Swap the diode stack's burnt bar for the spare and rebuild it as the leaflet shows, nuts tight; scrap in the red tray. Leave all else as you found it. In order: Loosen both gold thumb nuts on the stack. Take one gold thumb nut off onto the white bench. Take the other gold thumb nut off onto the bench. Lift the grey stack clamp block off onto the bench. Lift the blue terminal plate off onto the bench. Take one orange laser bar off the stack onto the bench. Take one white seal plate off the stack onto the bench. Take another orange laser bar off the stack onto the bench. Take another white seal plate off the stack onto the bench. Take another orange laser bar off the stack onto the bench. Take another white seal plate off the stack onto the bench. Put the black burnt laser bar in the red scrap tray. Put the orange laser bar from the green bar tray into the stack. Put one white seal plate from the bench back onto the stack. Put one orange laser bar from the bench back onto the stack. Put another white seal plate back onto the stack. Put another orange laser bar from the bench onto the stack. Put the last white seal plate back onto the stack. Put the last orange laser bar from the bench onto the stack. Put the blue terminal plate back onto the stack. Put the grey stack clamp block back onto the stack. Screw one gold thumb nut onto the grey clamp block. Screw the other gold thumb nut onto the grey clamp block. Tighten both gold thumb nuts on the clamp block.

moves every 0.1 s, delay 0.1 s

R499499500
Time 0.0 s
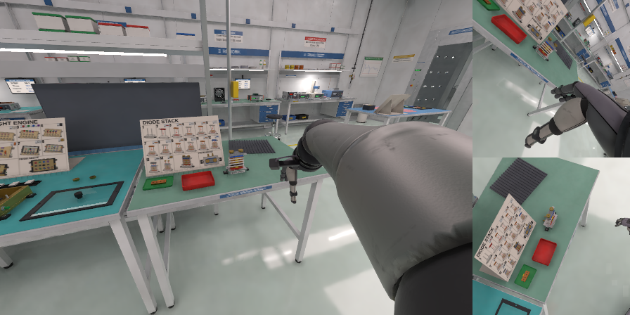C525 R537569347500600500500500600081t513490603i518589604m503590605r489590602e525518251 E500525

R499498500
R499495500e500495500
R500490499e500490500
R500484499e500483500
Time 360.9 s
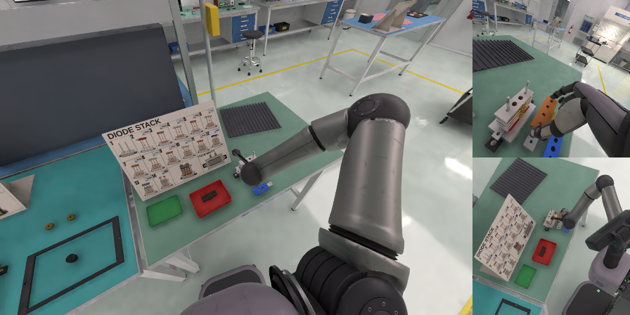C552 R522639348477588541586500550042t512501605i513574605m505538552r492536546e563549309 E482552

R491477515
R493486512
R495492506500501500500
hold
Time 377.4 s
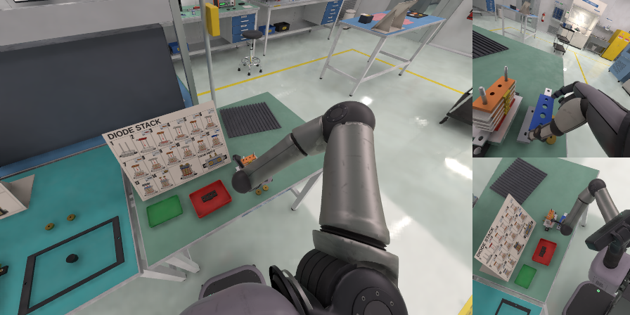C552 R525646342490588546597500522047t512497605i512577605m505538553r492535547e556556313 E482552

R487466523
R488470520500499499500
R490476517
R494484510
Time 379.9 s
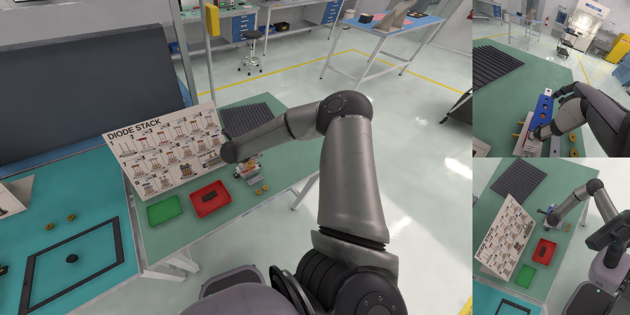C552 R516635360489588547597499525047t512497605i512577605m505538553r492535547e551550312 E482552

R500505499
R501505500
R501505500
R501504500
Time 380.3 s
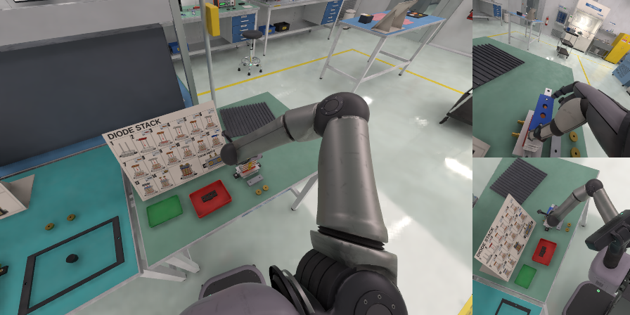C552 R516637360489588547597499525047t512497605i512577605m505538553r492535547e550551313 E482552

R501503500
R499502499
R497501497
R495500496
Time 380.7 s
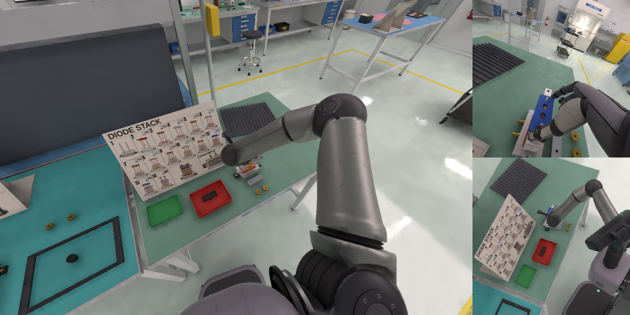C552 R516638360489588547597499525048t512497605i512576606m505538553r492535547e550552313 E482552

R496500497
R498499499
R499499500
R499499502
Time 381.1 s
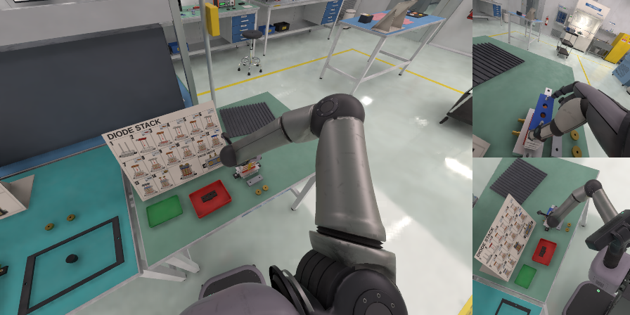C552 R515639360489588547597499525047t512498605i512577605m505538553r492535547e549552313 E482552

hold
R500498499
R500499497
R501499496
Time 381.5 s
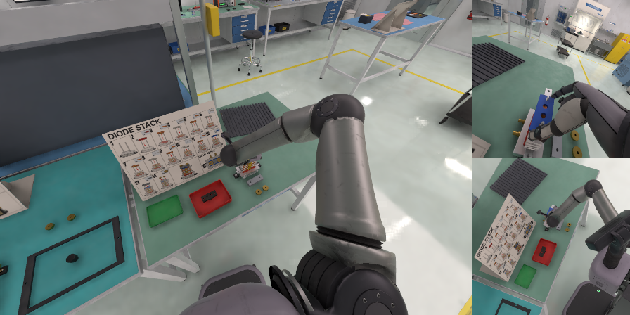C552 R516639360489588547597499525047t512497605i512577605m505538553r492535547e549553314 E482552

hold
R500499499
R499501500
R499502500
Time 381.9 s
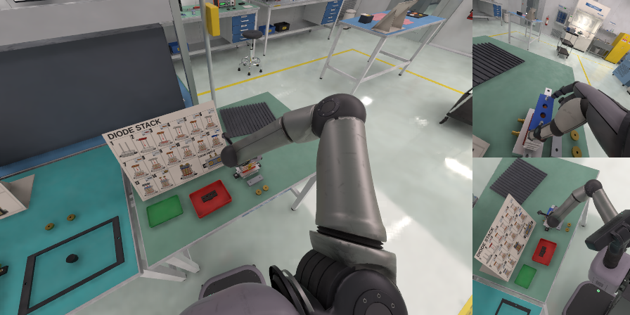C552 R516639360489588547597499525047t512497605i512577606m505538553r492535547e549552313 E482552

R498503499
R499504499
R499505499
R499505499
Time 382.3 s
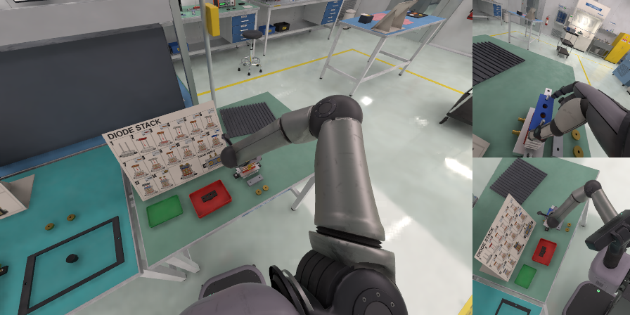C552 R516641360489588547597499525047t512497605i512577605m505538553r492535547e549553314 E482552

R499504499
R499504499
R499503499
hold
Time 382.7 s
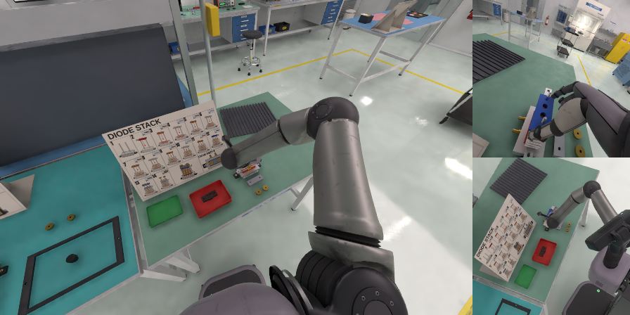C552 R516643360489588547597499525047t512497605i512577605m505538553r492535547e548555314 E482552

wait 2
Rt500509501i501490500r500501500
Rt499500500i500500501r500500499
Rt500499500i500501500r500499500
Rt500498500i500502500r500499500
Rt500497500i500503500
Rt500495499i500509498m500499502r500500502
